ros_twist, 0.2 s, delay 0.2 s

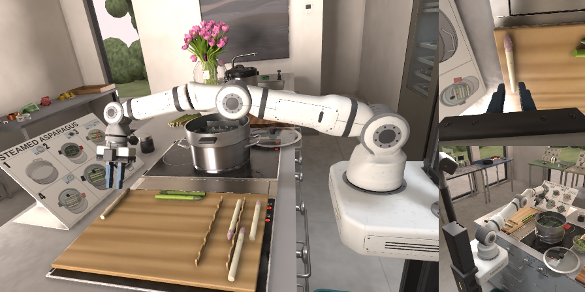R 831 140 1003, 6 43 -90, -100 0 -7, 24. Base. Camera 286 784 1419, 26 -88 -39, -97 -23 -11

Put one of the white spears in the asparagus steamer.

twist: {linear: {x: 0.003, y: 0.007, z: -0.070}, angular: {x: 0.00, y: 0.00, z: 0.00}}
gripper: {position: 0.024}
cmd_vel: {linear: {x: 0.000, y: 0.000}, angular: {z: 0.00}}
